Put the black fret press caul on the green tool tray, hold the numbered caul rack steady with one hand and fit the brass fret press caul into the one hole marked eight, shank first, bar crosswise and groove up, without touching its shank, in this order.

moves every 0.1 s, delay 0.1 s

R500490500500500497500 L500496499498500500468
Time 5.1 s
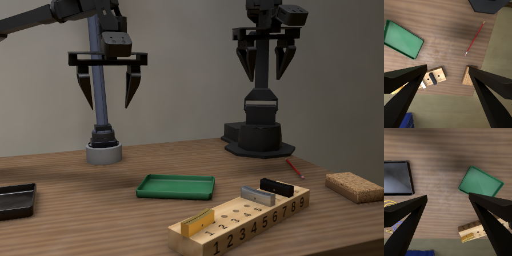C510 R455526436498600500594501535066 L536514456500600501594499535066

L500500494498499500500
L499507486497497499500
L498517473496494498500
L497526459493491497500
L496532447491488497500
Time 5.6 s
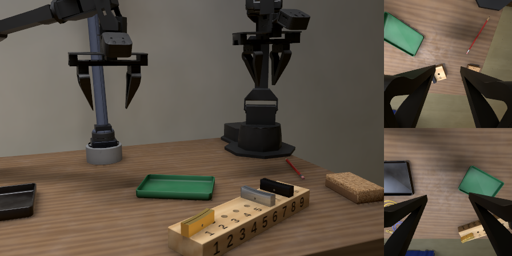C510 R455526436498600500594501535066 L535519450502600499592498540034

L495535439489486496500
L495536436489486496500
L494537435489486496500
L494537439489488497500
L495537446490489497500
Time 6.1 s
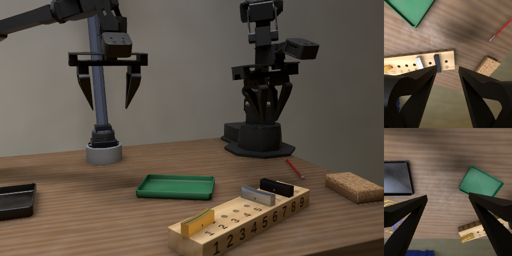C510 R455526436498600500594501535066 L533536427509599489581499558034

L498536459492492498500
L500535474495495498500
L502528485
L502520492
L502513496
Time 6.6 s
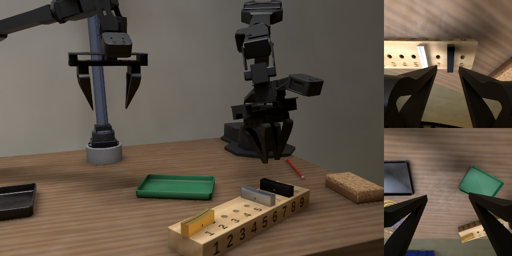C510 R455526436498600500594501535066 L533551417512598485577501564034

hold
hold
hold
L502498498
L503500498499499500500
L505504498499498501500
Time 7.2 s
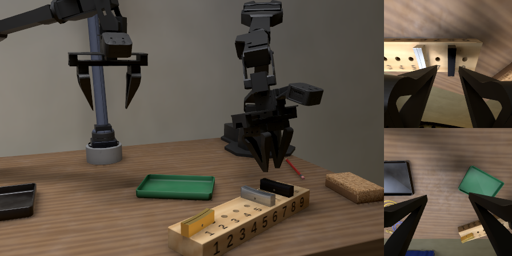C510 R455526436498600500594501535066 L533553416512598484577501564034

L508509499498497501500
L509514499498496501500
L508517498498496501500
L506517497
L504513497
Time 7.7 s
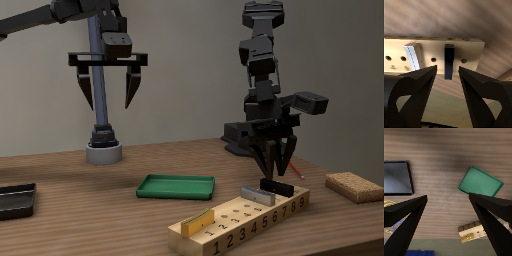C510 R455526436498600500594501535066 L536558416512598484574502567034

L503509497
L502504498
hold
hold
hold
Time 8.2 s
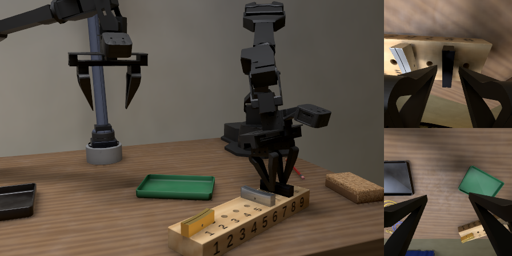C510 R455526436498600500594501535066 L536562416512598484574502567034

L501498498499500500466
hold
hold
hold
hold
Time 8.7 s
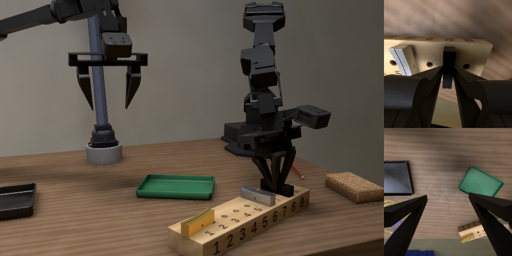C510 R455526436498600500594501535066 L536562416512598484574502567015

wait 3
L501486497497500500500
L500476496496500501500
L500466495
L499455494495500501500
L499442494
L497436496494501502500
L490439501494506505500
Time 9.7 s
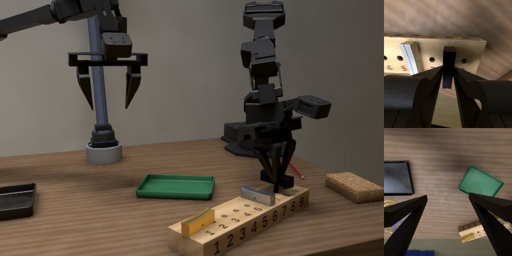C510 R455526436498600500594501535066 L536555416511598485574502567015

L481448506493511509500
L473461510492515512500
L468473513492516514500
L466483514492517515500
L466487515492518516500
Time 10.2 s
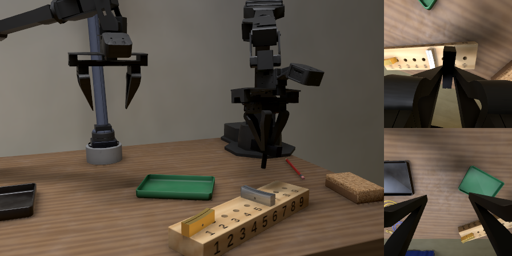C510 R455526436498600500594501535066 L528543420496598481583514553015

L466488515492518516500
L466488515492517516500
L466488515492517516500
L466488516493517516500
L466488516493517516500
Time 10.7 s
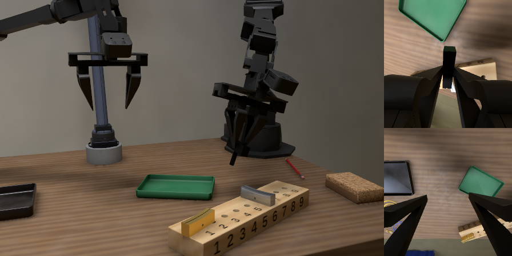C510 R455526436498600500594501535066 L515545427471594480590534529015

L466489516494517516500
L466494517495517516500
L466499519497517516500
L466500519498517516500
L466500519498518516500
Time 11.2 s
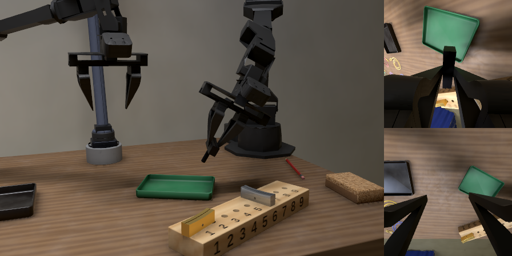C510 R455526436498600500594501535066 L503546434448585487585552504015

L466501519498518516500
L467502518498517516500
L471510515498514514500
L476520511498511511500
L484527507
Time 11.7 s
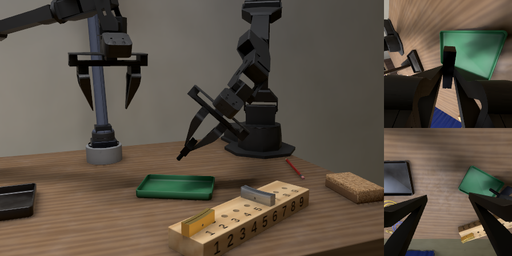C510 R455526436498600500594501535066 L491549442431573500571567482015

L491528503
L496523500499500502500
L498516498
L499508498
hold
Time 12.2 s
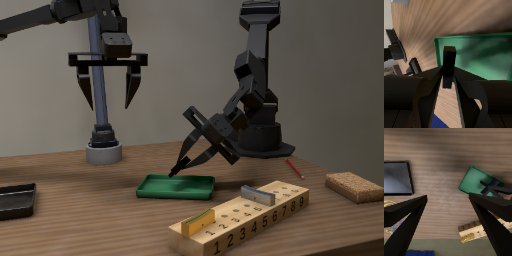C510 R455526436498600500594501535066 L488560443429570502568570478015

hold
hold
L499501498
L499505498
L499508498
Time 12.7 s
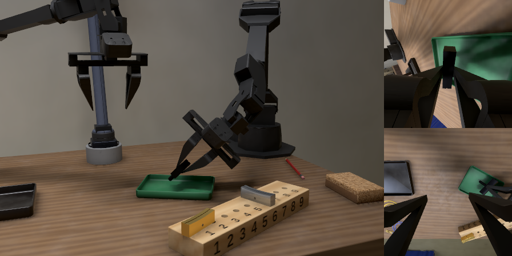C510 R455526436498600500594501535066 L488562443429570502568570478015

L499508498
L499505498
hold
hold
hold
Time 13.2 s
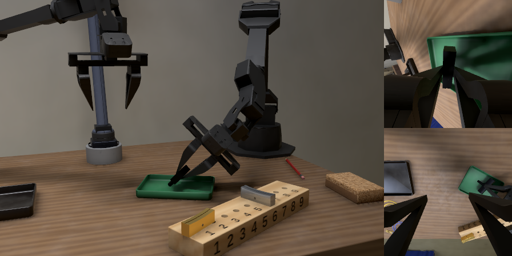C510 R455526436498600500594501535066 L488564443428569502568571479015

L500500498499500500523
hold
hold
hold
hold
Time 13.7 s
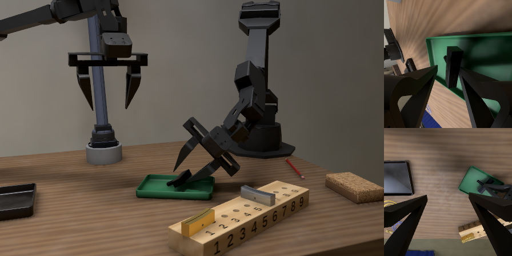C510 R455526436498600500594501535066 L488565443428570502568570479038

hold
hold
hold
hold
hold
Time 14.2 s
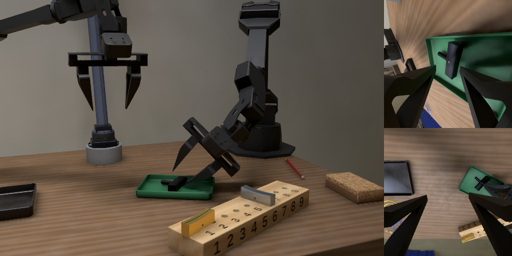C510 R455526436498600500594501535066 L488565443428570502568570479038

L503492497
L507486496497501500500
L514473492495501499500
L518457487491501498500
L517440480486503495500
L513434473482504491500
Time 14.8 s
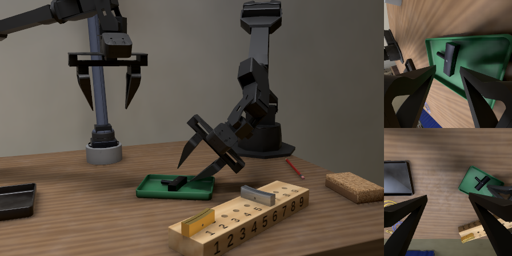C510 R455526436498600500594501535066 L492560442430572502569568477038

L509447461480506487500
L507465449480506485500
L506478439479507485500
L506486433480506485500
L506487431479506485500
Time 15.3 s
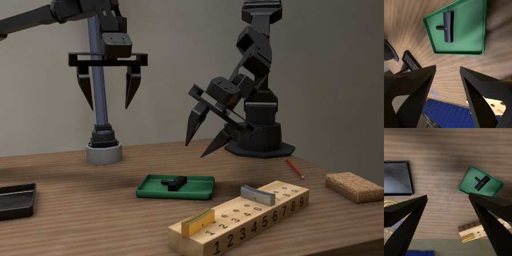C510 R455526436498600500594501535066 L496547425444582489577547458038

L505486430479506485500
L505486430479507485500
L505486430479507485500
L505487430479506485500
L504490433480506485500
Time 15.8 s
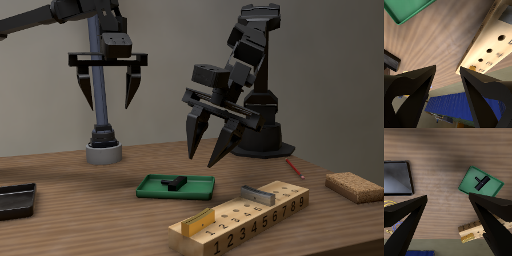C510 R455526436498600500594501535066 L499545399460587472580518442038

L501499446484505489500
L498508462488504493500
R500488500 L497510477
L496507486
L496500492497500500500
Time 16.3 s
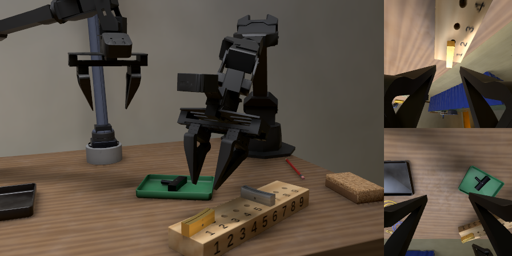C510 R455526436498600500594501535066 L500550383469587461577499437038

hold
hold
hold
L497492494497500502500
L496495491
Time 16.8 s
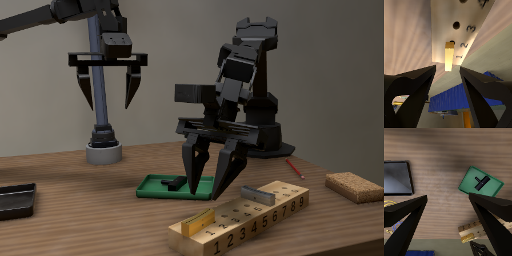C510 R455526436498600500594501535066 L499552382469587461577499437038

L495500488497500503500
L495505486496500504500
L494507486
L494507487
L495503489
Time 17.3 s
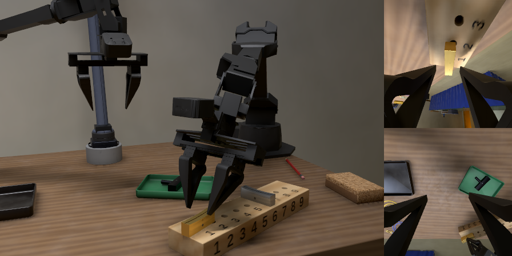C510 R455526436498600500594501535066 L498558379467586460577500437038

L495499491
hold
hold
L496489495
hold
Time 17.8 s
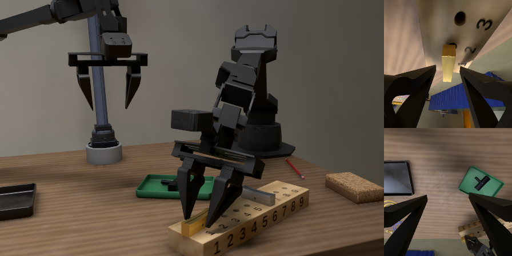C510 R455526436498600500594501535066 L497561378467585460577500437038

L497489495497500501462
hold
hold
hold
hold
hold
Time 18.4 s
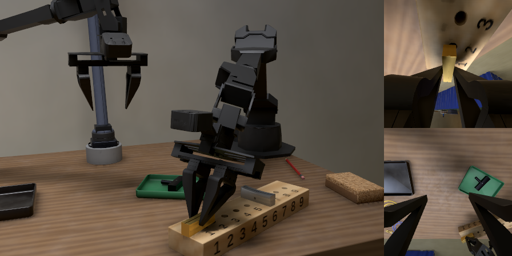C510 R455526436498600500594501535066 L497561378467585460577500437015

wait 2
L497478495
L497468495496500501500
L498458495
L498449495495500501500
L499436496
L500426498494499502500
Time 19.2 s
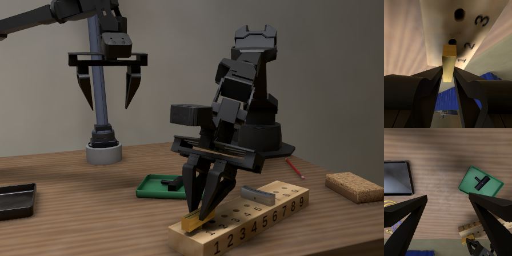C510 R455526436498600500594501535066 L497557378467586461578501437015

L505424503494493502500
L511431509494487502500
L517445515495481502500
R501489499 L520462520496479501500
R504494495498498497500 L521471522496478501500
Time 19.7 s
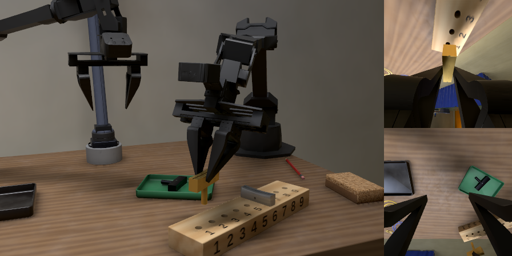C510 R455526436498600500594501535066 L501543382473587458586502450015

R509499489495497495500 L521475522496477501500
R517505479491493493500 L521475522497477501500
R524510470488491490500 L520475522497477501500
R528513463486489488500 L521476523497478501500
R530512459485488487500 L521477523497478501500
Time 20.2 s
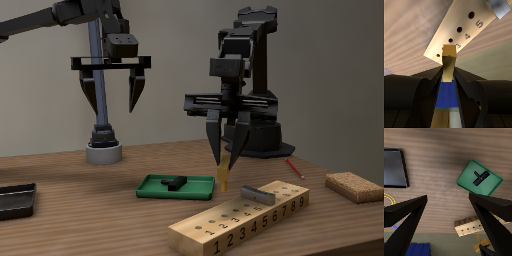C510 R460529431505599491590499543066 L510543391488588454598504483015

R532512458484488486500 L521478524497478500500
R532512458484487486500 L522480524498478500500
R533511459484487486500 L522480525498478500500
R532511459484487486500 L522481525499478500500
R532510459484487486500 L523482524499477500500
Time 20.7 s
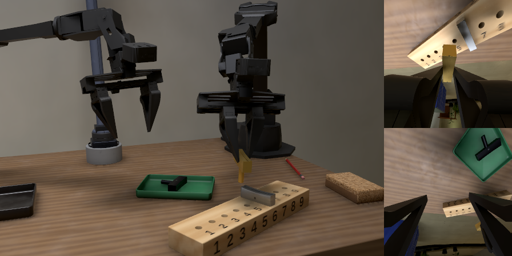C510 R472536415526593474580495560066 L519544401504590456599504516015

R532510459484487486500 L523482523499477500500
R532509460484486486500 L523483523498477500500
R532510460484486485500 L524483523498477500500
R532510461484486485500 L524484523499477500500
R533510461484487485500 L524486522499478500500
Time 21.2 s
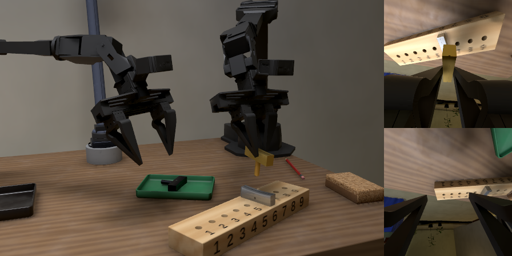C510 R485542400547580462566496575066 L528544411518591463587503549015

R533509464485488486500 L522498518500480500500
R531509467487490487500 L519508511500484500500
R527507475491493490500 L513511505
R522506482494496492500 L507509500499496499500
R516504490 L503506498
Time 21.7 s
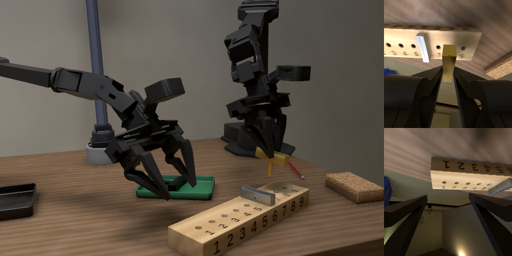C510 R496551387563566458554501584066 L535548417526592471573501568015

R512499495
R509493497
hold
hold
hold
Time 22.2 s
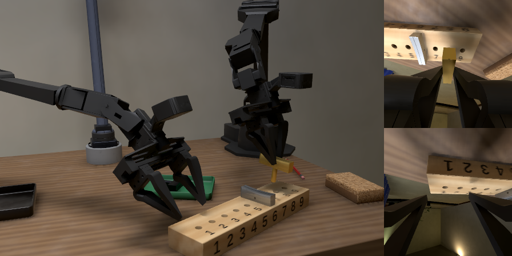C510 R498556385564564458554501584066 L536550417526592471573500568015

R507488501499499497500 L500497498
R510491505500499496500 L500498497
R512496508 L501501497499500501500
R513499510 L501503497
R512499509 L502503498
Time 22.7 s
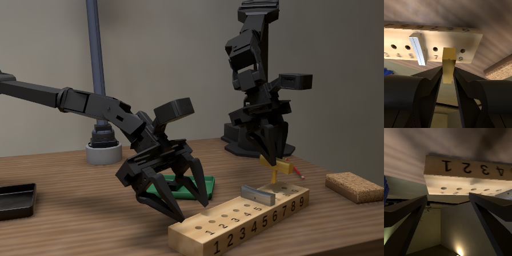C510 R500558386565564459553500585066 L536551417526592471573501568015

R508499507499499497500 L502502498
R502502503501500499500
R498507501502501501500
R496508501
R496508501503501502500
